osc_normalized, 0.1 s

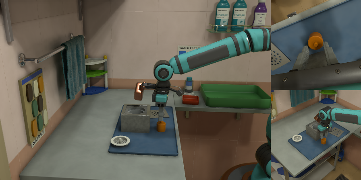R 614 11 76, 0 0 -100, 13 99 0, 36. Camera 642 1144 607, 8 -94 -33, -100 -8 0

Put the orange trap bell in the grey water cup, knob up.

[0.000, -0.001, -0.028, 0.000, 0.000, 0.000, 0.35]
